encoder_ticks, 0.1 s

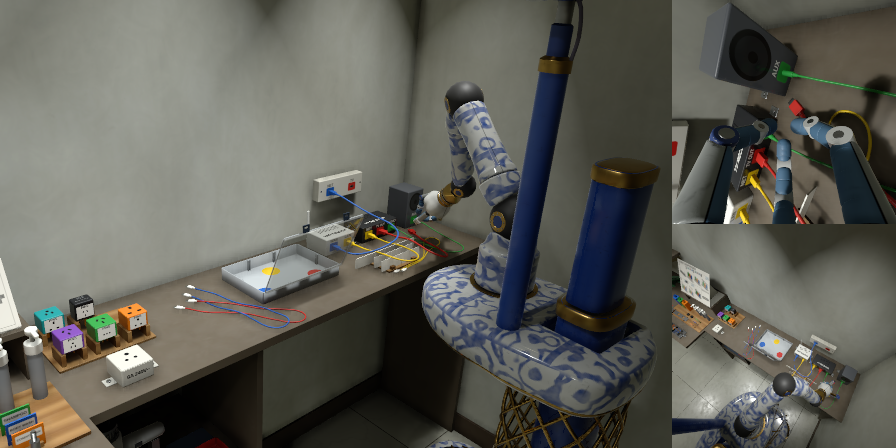R joints 12 42 -27 120 -44 -39 -142, 567 -265 882, 73 -17 -66, -64 15 -75, 19, tips 0 -18 146, 15 9 146, -15 9 146. Torso joints 531. Base. Camera -652 1164 1556, 70 -61 -36, -64 -77 5
2180,2523,1738,3410,1543,1601,436,19,0,-18,146,15,9,146,-15,9,146,531,0,0,2048

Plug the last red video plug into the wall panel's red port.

2179,2579,1746,3393,1608,1587,412,19,0,-17,147,15,8,147,-15,9,147,532,0,0,2048
